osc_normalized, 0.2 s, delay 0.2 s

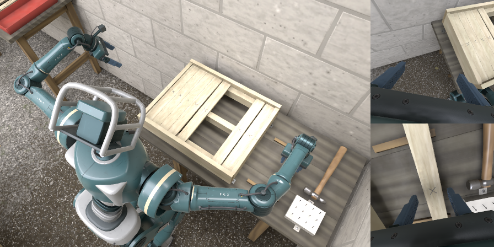R 516 -516 91, 1 0 -100, 0 -100 0, 62. L 420 390 303, 51 -28 -81, -49 -87 -1, 110. Base. Camera -117 -489 1287, 38 34 -86, 60 -79 -5

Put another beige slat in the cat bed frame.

[-0.040, 0.001, -0.114, 0.013, -0.005, 0.001, -0.08, 0.000, 0.000, 0.000, 0.000, 0.000, 0.000, -1.00, 0.000, 0.000, 0.000]
